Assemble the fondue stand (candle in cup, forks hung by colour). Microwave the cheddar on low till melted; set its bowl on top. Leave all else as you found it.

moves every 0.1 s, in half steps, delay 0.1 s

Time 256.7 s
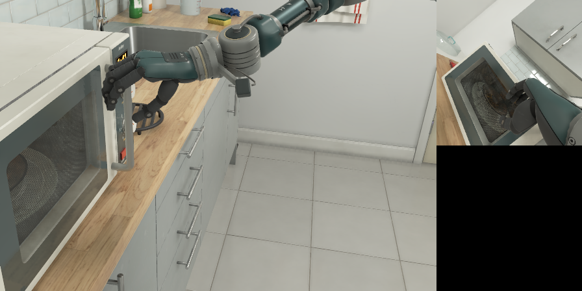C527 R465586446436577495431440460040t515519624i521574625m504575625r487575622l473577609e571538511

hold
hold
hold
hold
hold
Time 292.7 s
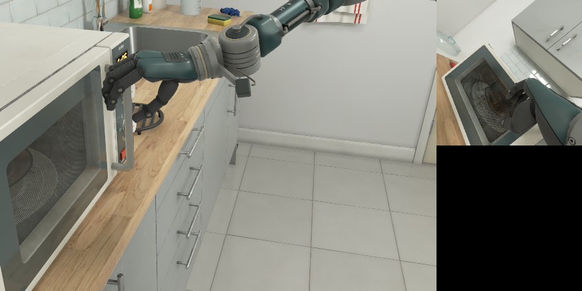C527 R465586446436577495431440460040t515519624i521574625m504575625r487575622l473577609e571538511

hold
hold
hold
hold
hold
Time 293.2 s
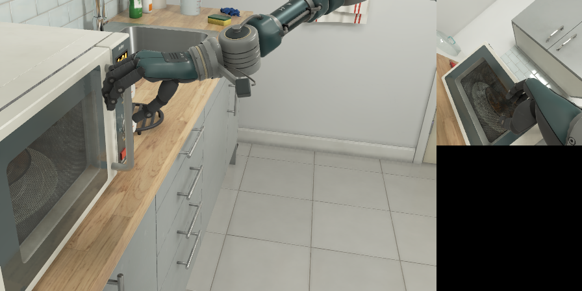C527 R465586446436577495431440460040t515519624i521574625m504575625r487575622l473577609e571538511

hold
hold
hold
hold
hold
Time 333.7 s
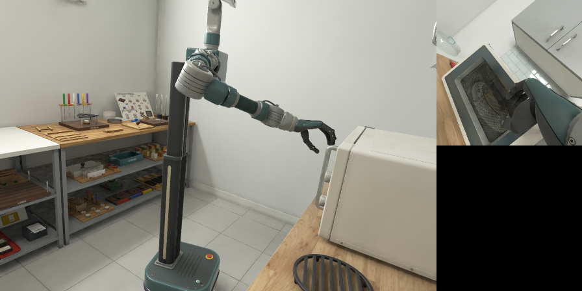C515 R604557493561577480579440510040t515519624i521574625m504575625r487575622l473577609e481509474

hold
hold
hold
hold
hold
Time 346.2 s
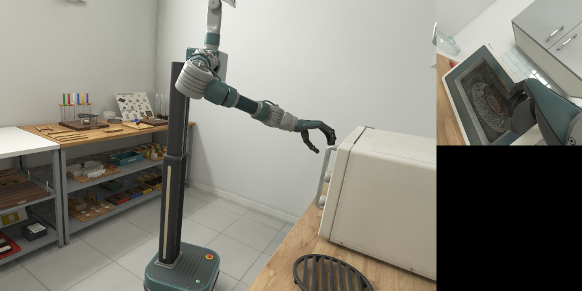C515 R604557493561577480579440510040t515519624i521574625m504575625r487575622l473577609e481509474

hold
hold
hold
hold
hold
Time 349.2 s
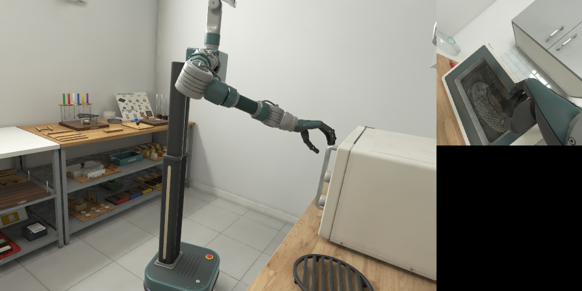C515 R604557493561577480579440510040t515519624i521574625m504575625r487575622l473577609e481509474

hold
hold
hold
hold
hold
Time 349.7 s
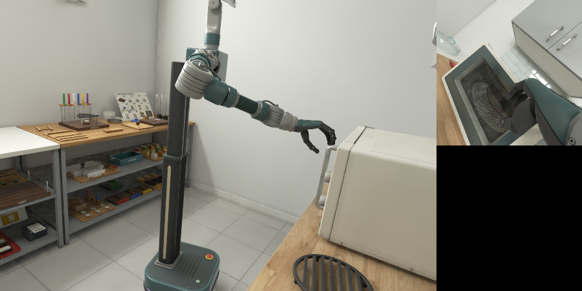C515 R604557493561577480579440510040t515519624i521574625m504575625r487575622l473577609e481509474

hold
hold
hold
hold
hold
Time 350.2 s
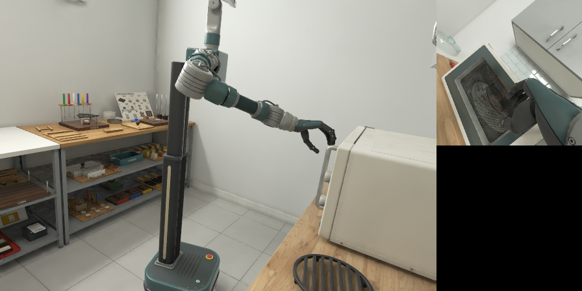C515 R604557493561577480579440510040t515519624i521574625m504575625r487575622l473577609e481509474

hold
hold
hold
hold
hold
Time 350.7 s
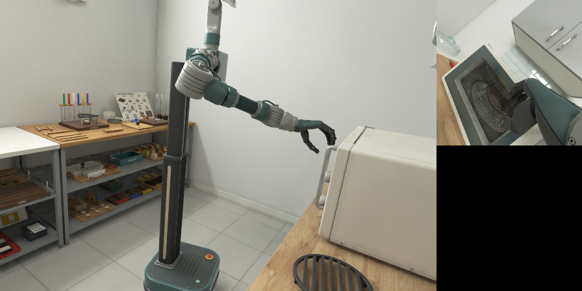C515 R604557493561577480579440510040t515519624i521574625m504575625r487575622l473577609e481509474

hold
hold
hold
hold
hold
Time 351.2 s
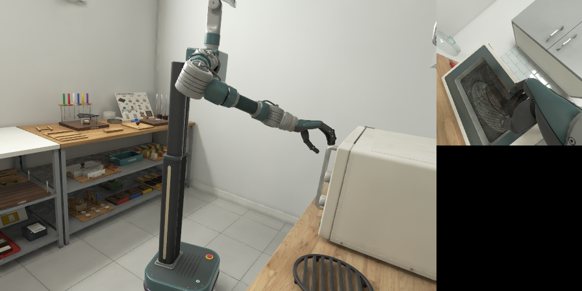C515 R604557493561577480579440510040t515519624i521574625m504575625r487575622l473577609e481509474

hold
hold
hold
hold
hold
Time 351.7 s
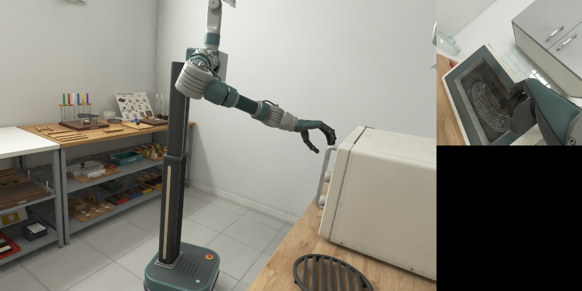C515 R604557493561577480579440510040t515519624i521574625m504575625r487575622l473577609e481509474

hold
hold
hold
hold
hold
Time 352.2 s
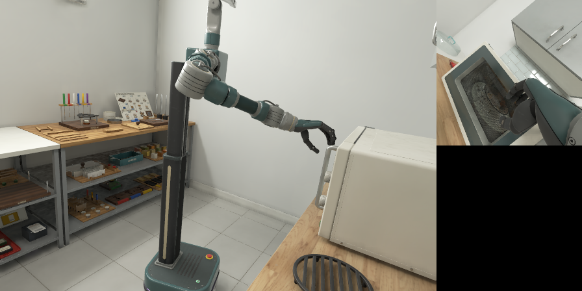C515 R604557493561577480579440510040t515519624i521574625m504575625r487575622l473577609e481509474

hold
hold
hold
hold
hold
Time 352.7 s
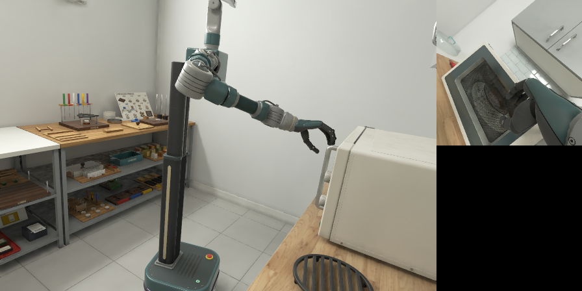C515 R604557493561577480579440510040t515519624i521574625m504575625r487575622l473577609e481509474

hold
hold
hold
hold
hold
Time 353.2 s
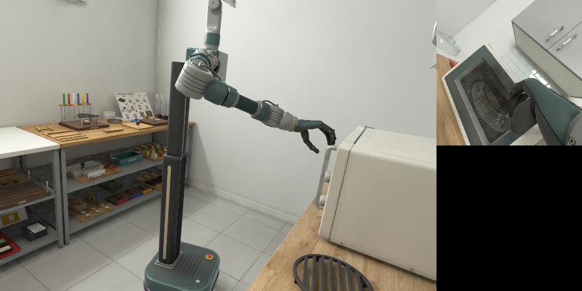C515 R604557493561577480579440510040t515519624i521574625m504575625r487575622l473577609e481509474

hold
hold
hold
hold
hold
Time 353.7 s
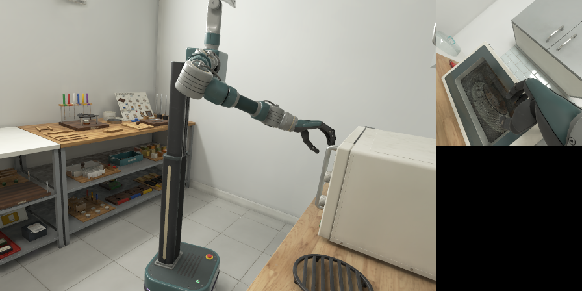C515 R604557493561577480579440510040t515519624i521574625m504575625r487575622l473577609e481509474

hold
hold
hold
hold
hold
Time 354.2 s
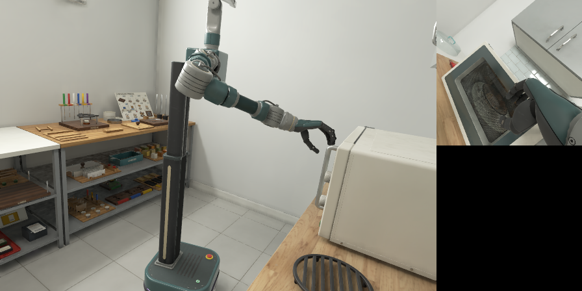C515 R604557493561577480579440510040t515519624i521574625m504575625r487575622l473577609e481509474

hold
hold
hold
hold
hold
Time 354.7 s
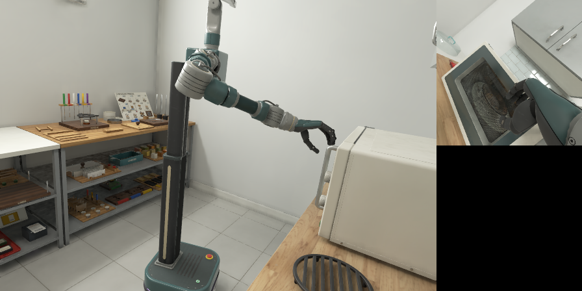C515 R604557493561577480579440510040t515519624i521574625m504575625r487575622l473577609e481509474

hold
hold
hold
hold
hold
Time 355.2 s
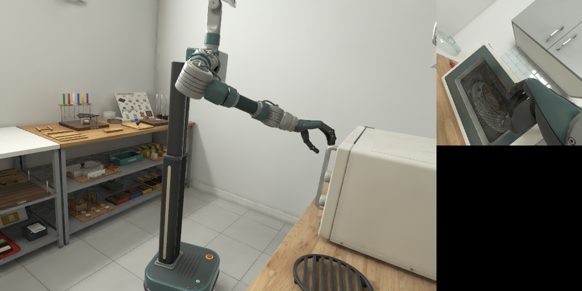C515 R604557493561577480579440510040t515519624i521574625m504575625r487575622l473577609e481509474

hold
hold
hold
hold
hold
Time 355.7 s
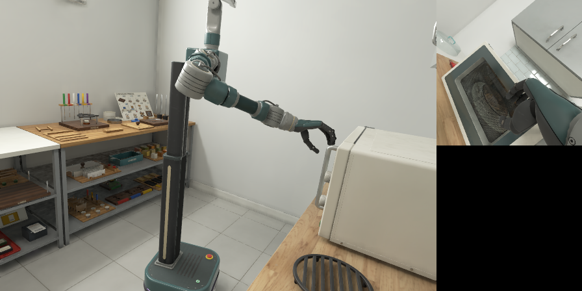C515 R604557493561577480579440510040t515519624i521574625m504575625r487575622l473577609e481509474

hold
hold
hold
hold
hold
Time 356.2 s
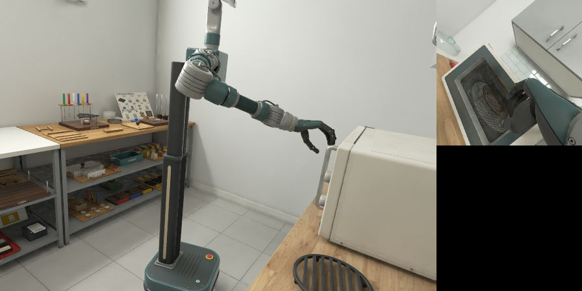C515 R604557493561577480579440510040t515519624i521574625m504575625r487575622l473577609e481509474

hold
hold
hold
hold
hold
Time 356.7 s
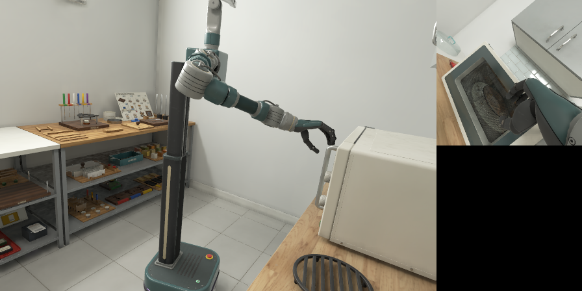C515 R604557493561577480579440510040t515519624i521574625m504575625r487575622l473577609e481509474

hold
hold
hold
hold
hold
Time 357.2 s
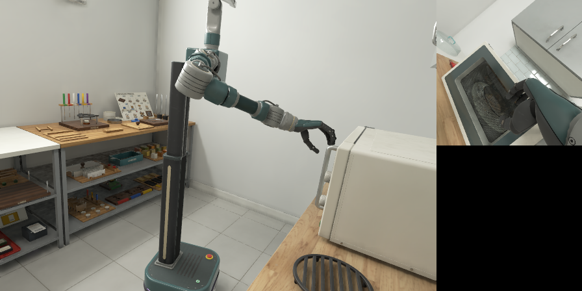C515 R604557493561577480579440510040t515519624i521574625m504575625r487575622l473577609e481509474

R497500501496500500500
R489510489477498504500
R481520478458494510500
R475524469446492512500e494486498
R474526467444492513500
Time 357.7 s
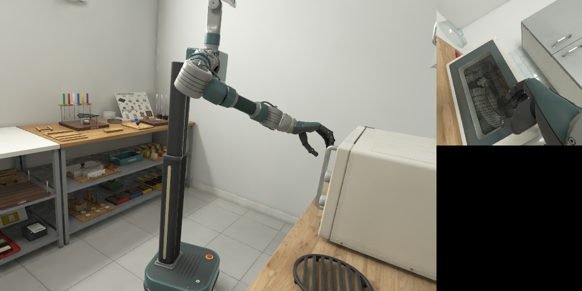C515 R602560489558574466581447523040t515519624i521574625m504575625r487575622l473577609e480508474

R475526465444492513500
R474530467446494514500
R474530467444494513500
R476530467444492513500
R477530464446492514500
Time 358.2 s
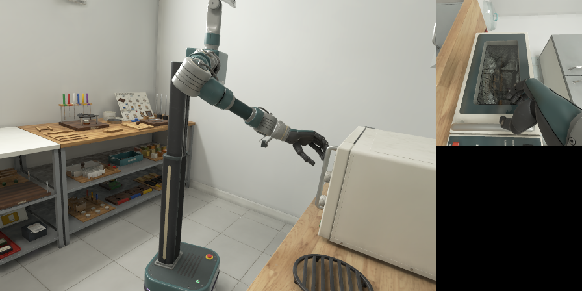C515 R595567478553555436584476549040t515519624i521574625m504575625r487575622l473577609e479507474

R481530461450494513500
R495526462465496508500
R512524464481498504500
R523520462
R524516466
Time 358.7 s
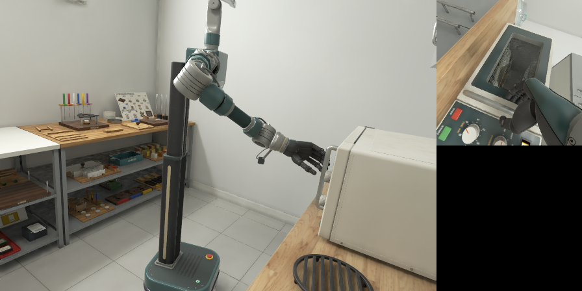C515 R594573467552537423583499556040t515519624i521574625m504575625r487575622l473577609e481509474

R514508480500500500500
hold
hold
hold
hold
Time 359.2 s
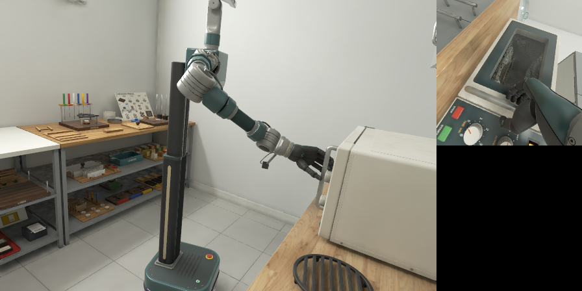C515 R597575463552537423583499556040t515519624i521574625m504575625r487575622l473577609e483511475

R499498502
hold
R501496503
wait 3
Rt500504500i500496500m500496500r500495500l500495500
hold
Ri500496500m500496500r500495500l500495500
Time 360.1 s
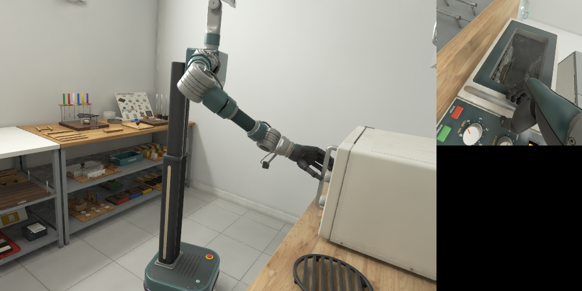C515 R597575463552537423583499556039t515520624i521574625m504574625r487574622l473576609e483511475

Rt500503500i500496500m500496500r500495500l500495500
Ri500496500m500496500r500495500l500495500
Rt500503500i500496500m500496500r500495500l500495500
Rt500503500i500496500m500496500r500495500l500495500
Rt500503500i500496500m500496500r500495500l500495500
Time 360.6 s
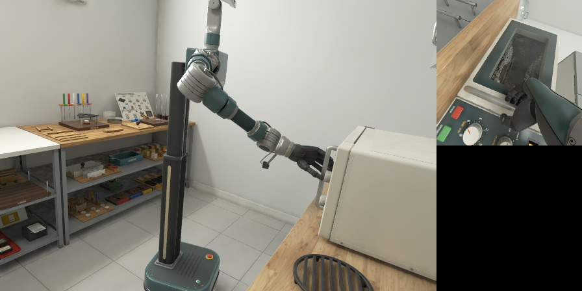C515 R597575463552537423583499556027t515525624i521567625m504567625r487565622l473567609e483511475

Rt500503500i500496500m500496500r500495500l500495500
Rt500503500i500496500m500496500r500495500l500495500
Rt500503500i500496500m500496500r500495500l500495500
Rt500504500i500496500m500496500r500495500l500495500
Rt500504500i500496500m500496500r500495500l500495500
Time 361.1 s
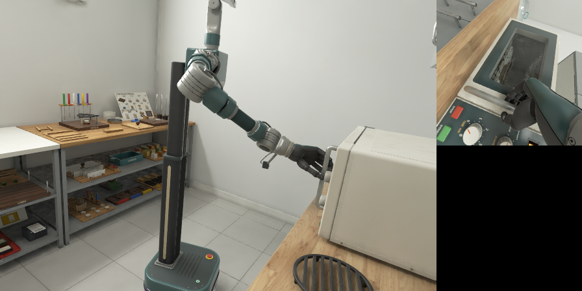C515 R597575463552537423583499556017t515529624i521561625m504561625r487558622l473560609e483511475

Rt500504500i500501500m500496500r500495500l500495500
Rt500504500i500501500m500496500l500499500
Rt499504500m500495500
Rt499504500m500495500
Rt500504500m500495500
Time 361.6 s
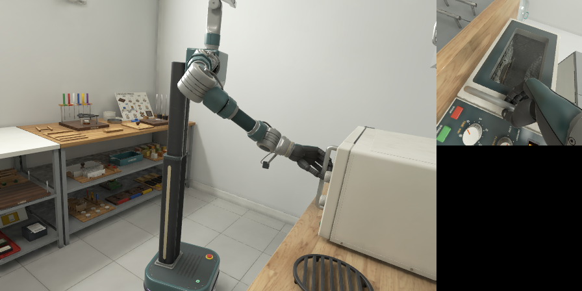C515 R597575463552537423583499556008t515534624i521560625m504555625r487552622l472556610e483511475

Rt501507498i500495499m500499499l500498499
Rt503522491i499487496m500496497
Rt505535481i499480491m501492494l501497499
Rt505537478i499479490m501491494
R493498512t505535480i499478490m501491496r500499500l501497499e503492499
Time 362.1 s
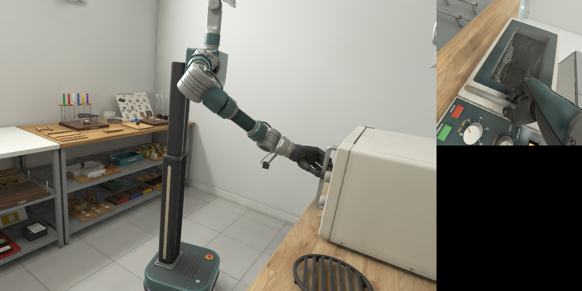C515 R597575462552537423583500556000t515540623i521558625m504551624r487551622l472556609e483511475

R484498524t504532482l501497499e496492499
R476498534
R466500545i502478490l502496499
R458500555
R462500554501500498500t505532481m499493496r500499500l500499500
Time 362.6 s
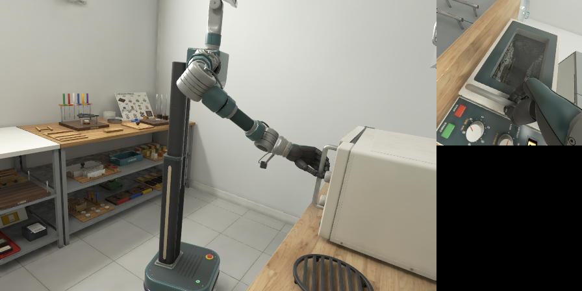C515 R594576465552537423583500556000t515544621i518553623m506548623r487550622l473554609e481509474

R469502553
R465502564500502500500
R456502582m501494497r500499500
R451500597i499481491l500499500
R451500606500502500500
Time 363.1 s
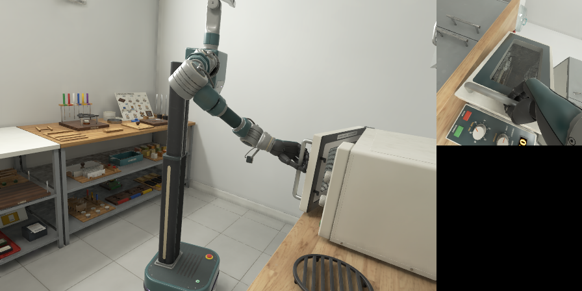C515 R582576479551537422584499555000t515547621i521554624m504546622r487549622l473553609e477509474

R460500607
R466500607
R470500606500502500500e536534507
R476500609
R484500610500502500500l501499500
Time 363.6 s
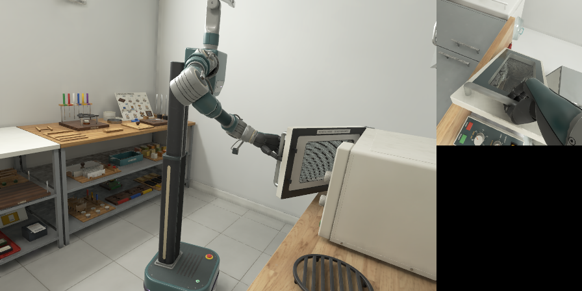C515 R570576505550537422584499554000t516547621i521554624m505546623r488548621l472552609e480515476

R488500611500502500500
R494500611
R499500611500502500500e572578547
R503500610e576580559
R510500609500504500500t504530482e576580570
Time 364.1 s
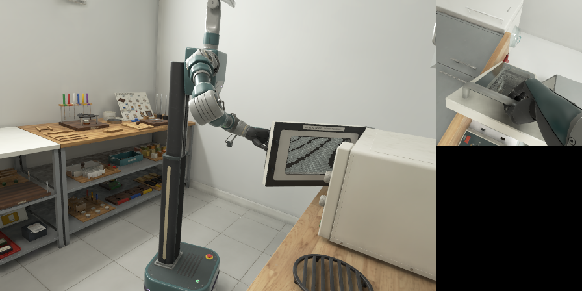C515 R566576532549537421585499553000t516547621i521554624m505546623r488548621l473552609e496533483

R515500608e572576581
R519500608e565572589
R524498607m500494496e540578597
R527500604500504500500r501495498e512586605
R529500603e491584614
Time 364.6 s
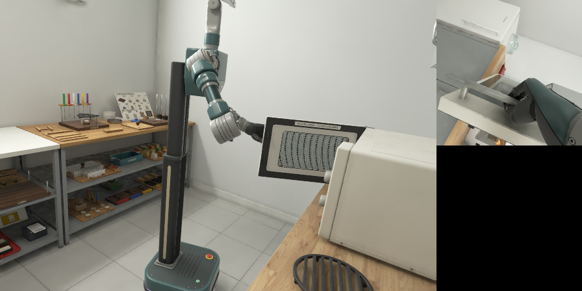C515 R570576559548537421586499552000t517548621i521555625m506546623r487548621l473551609e513553505

R532500602i498479490e483574618
R537498600m498493497r500499499e485562618
R542500597501502498500r500501500e507540612
R547500595t503529482r500501500e532516602
R551498592m499493496r500499500e544500592
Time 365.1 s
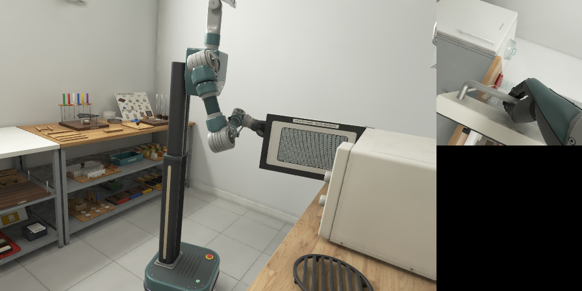C515 R580576584545538419587500549000t517549620i523555625m506546623r488544619l473552609e512571535

R552498588501500498500i497478489e543494585
R546498575e544486570
R538498559i497477488r500499500l501498499e541482550
R530498545501498498500i499476488e531484537
R526498540e529484530
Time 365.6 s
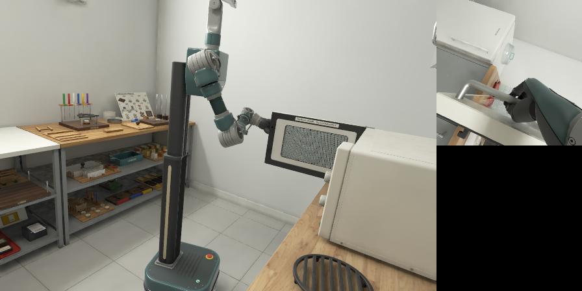C515 R593576603543538418588500547000t515551620i520556625m504542621r488543619l472553609e523569555

R526498538l500499500e538476525
R527498536e538474523
R527498536t506526484e528480528
R526496538e520484533
R518496530
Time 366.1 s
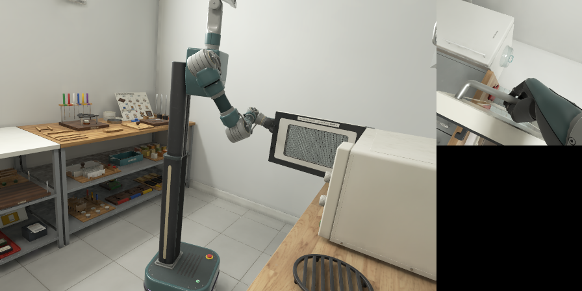C515 R601576611543538418588500547000t515552620i521556625m504542621r488543619l472552609e531564563

R507496520i498475488
R498496512501498496500
hold
hold
R495498509e512492496
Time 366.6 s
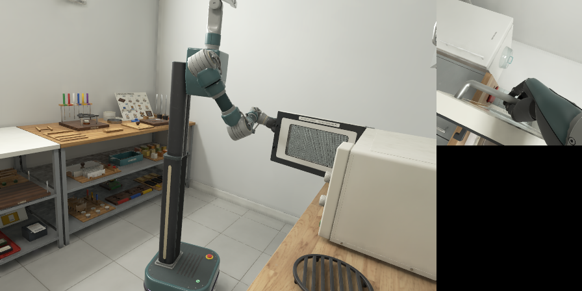C515 R604576614543538418589500546000t516552620i522556625m504542621r488543619l472553609e532562566

Re530478490
Re542468486
Re545462487
Rt504517490i498483493m501498499e540466491
Rt501504498i499496499m500499500l500499500
